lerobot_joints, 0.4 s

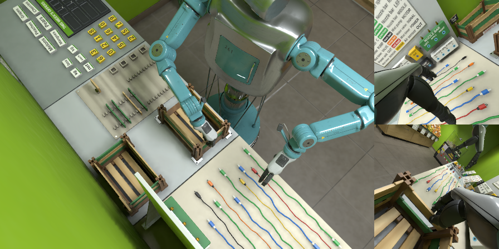R joints 62 9 -77 83 66 -55 -20, 430 101 107, 8 2 -100, 8 100 2, 1, tips 15 39 125, 23 56 125, 5 54 125. L joints 34 92 -40 127 60 -53 47, 407 389 220, 0 0 -100, -100 0 0, 96, tips 15 12 123, 21 -106 124, 4 -106 125. Torso joints 411. Base. Camera 868 335 1476, -30 -24 -92, -64 77 0
{"right_j1.pos": 61.6, "right_j2.pos": 9.0, "right_j3.pos": -76.5, "right_j4.pos": 83.3, "right_j5.pos": 65.7, "right_j6.pos": -55.3, "right_j7.pos": -19.7, "right_grip.pos": 1, "right_thumb_x.pos": 14.9, "right_thumb_y.pos": 38.8, "right_thumb_z.pos": 124.7, "right_index_x.pos": 23.3, "right_index_y.pos": 55.6, "right_index_z.pos": 125.3, "right_middle_x.pos": 5.0, "right_middle_y.pos": 53.8, "right_middle_z.pos": 125.4, "left_j1.pos": 34.0, "left_j2.pos": 92.1, "left_j3.pos": -39.9, "left_j4.pos": 127.0, "left_j5.pos": 59.6, "left_j6.pos": -53.2, "left_j7.pos": 46.6, "left_grip.pos": 100, "left_thumb_x.pos": 15.2, "left_thumb_y.pos": 12.0, "left_thumb_z.pos": 123.1, "left_index_x.pos": 21.2, "left_index_y.pos": -105.7, "left_index_z.pos": 124.2, "left_middle_x.pos": 4.1, "left_middle_y.pos": -106.2, "left_middle_z.pos": 125.3, "t1.pos": 410.6, "forward.pos": 0.0, "left.pos": 0.0, "turn_left.pos": 0.0}

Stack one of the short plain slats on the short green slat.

{"right_j1.pos": 59.3, "right_j2.pos": 8.6, "right_j3.pos": -77.8, "right_j4.pos": 80.8, "right_j5.pos": 63.6, "right_j6.pos": -52.5, "right_j7.pos": -21.6, "right_grip.pos": 0, "right_thumb_x.pos": 13.9, "right_thumb_y.pos": 42.8, "right_thumb_z.pos": 123.7, "right_index_x.pos": 23.3, "right_index_y.pos": 53.6, "right_index_z.pos": 125.3, "right_middle_x.pos": 5.0, "right_middle_y.pos": 51.8, "right_middle_z.pos": 124.4, "left_j1.pos": 34.0, "left_j2.pos": 92.0, "left_j3.pos": -39.8, "left_j4.pos": 126.9, "left_j5.pos": 59.7, "left_j6.pos": -53.3, "left_j7.pos": 46.5, "left_grip.pos": 100, "left_thumb_x.pos": 15.2, "left_thumb_y.pos": 12.0, "left_thumb_z.pos": 123.1, "left_index_x.pos": 21.2, "left_index_y.pos": -105.7, "left_index_z.pos": 124.2, "left_middle_x.pos": 4.1, "left_middle_y.pos": -106.2, "left_middle_z.pos": 125.3, "t1.pos": 410.5, "forward.pos": 0.1, "left.pos": 0.0, "turn_left.pos": 0.0}
